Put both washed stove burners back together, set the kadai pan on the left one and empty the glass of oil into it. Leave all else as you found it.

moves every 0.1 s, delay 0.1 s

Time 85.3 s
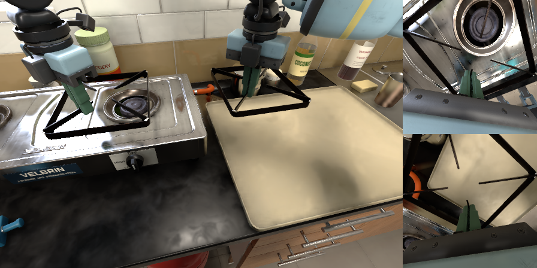C545 R524562345500600500586500449003e586519300 L437562326500600500586500449003e391521265 E488545

B500538499
B500538499
B500538499
B500536498
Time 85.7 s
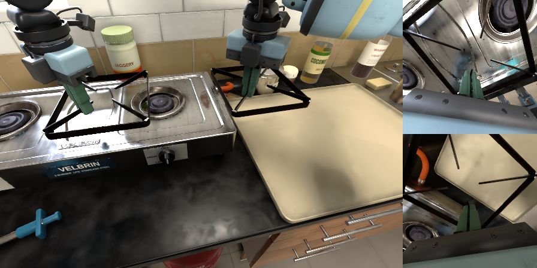C545 R524562345500600500586500449003e585519300 L437562326500600500586500449003e391521265 E488545

B500535498
B500534499
B500533499
B500532499
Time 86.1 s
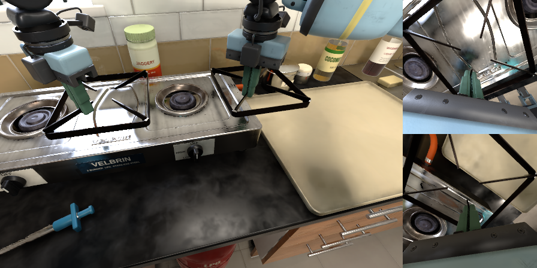C545 R524562345500600500586500449003e586519300 L437562326500600500586500449003e391521265 E488545

B500530499
B500528499
B500526499
B500524499
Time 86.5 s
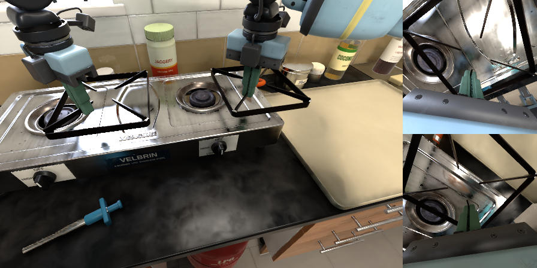C545 R524562345500600500586500449003e586519300 L437562326500600500586500449003e391521265 E488545

B500523499
B500521499
B500519500
B500516500
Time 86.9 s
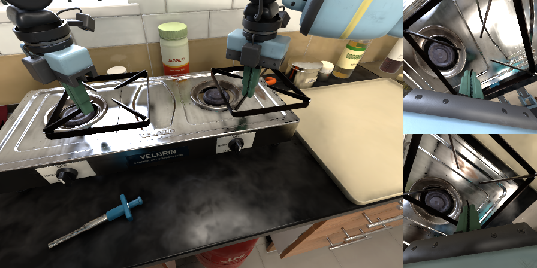C545 R524562345500600500586500449003e586519300 L437562326500600500586500449003e391521265 E488545

B500514499
B500512499
B500510500
B500508500
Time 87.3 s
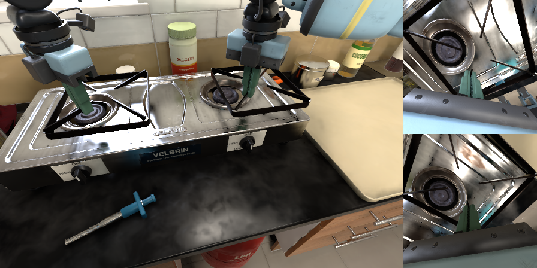C545 R524562345500600500586500449003e586519300 L437562326500600500586500449003e391521265 E488545

B500505500
B500503500
hold
hold
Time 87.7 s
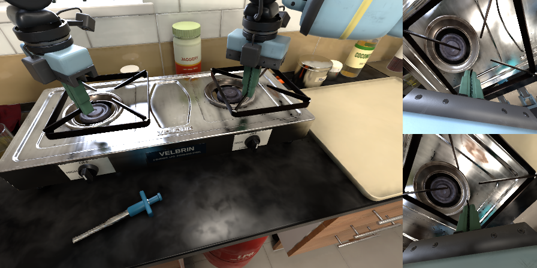C545 R524562345500600500586500449003e586519300 L437562326500600500586500449003e391521265 E488545

hold
R488501505 L489503504
R476502509 L478507509
R471503511501499499500 L473509511501499499500
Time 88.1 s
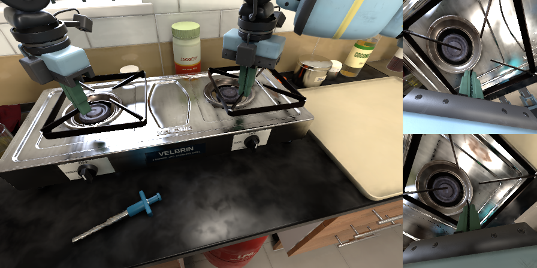C545 R520563346500600499586500449003e583519301 L433563327500600500586500449003e390521265 E488545

R473503511 L475509510501498500500
R481507508 L483510507
R489510505 L491511504
R495507503 L496507502
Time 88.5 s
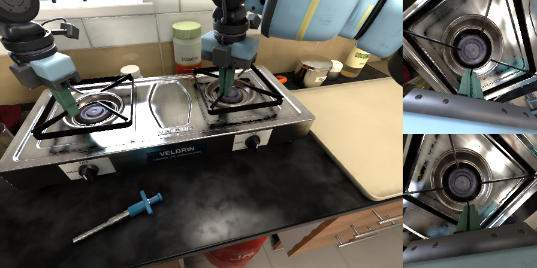C545 R510565350500600500586500449003e572520304 L425568331500600500587500450003e388524264 E488545

hold
hold
hold
R500506499 L499506500
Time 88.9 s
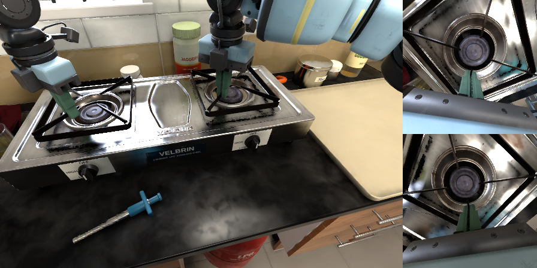C545 R509567351500600500586500449003e570521304 L424569331500600500587500450003e387525264 E488545

R499511499 L499511500
R498509501 L497509501
R497504502 L497502502
R498505499 L497500500
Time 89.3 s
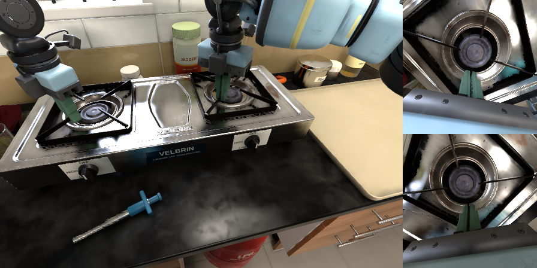C545 R509569351500600501586500449003e570522305 L423573332500600500587500450003e387527264 E488545

R500505496 L499500497
R503505496 L502500497
R505504499 L504499499
R504504504 L503499503e503496501
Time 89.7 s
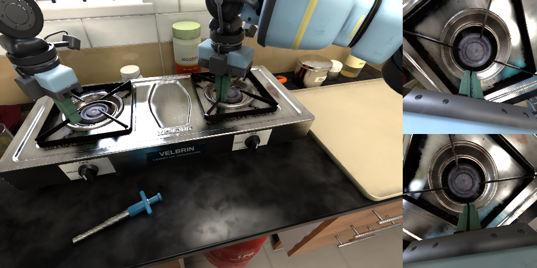C545 R509569350500600501586501449003e571522305 L424573331500600500587500450003e386527263 E488545

R503504506 L502499506
R500504503 L499499503
R498503500500500500500 L498500499
L498500499
